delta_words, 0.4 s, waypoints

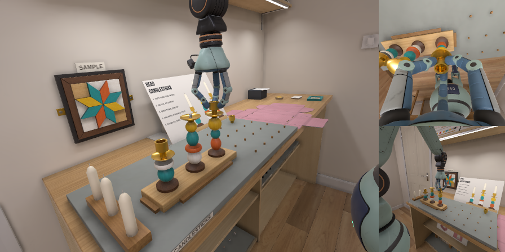R 61 110 526, 0 100 -1, 99 0 14, 23, tips 0 -20 145, 17 5 144, -15 14 145. Base. Camera 1109, -3 31 95, 100 9 0

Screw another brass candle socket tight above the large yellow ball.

R near 1 tipaway 0 open 8t500496500i502503500m496501500 B500499500
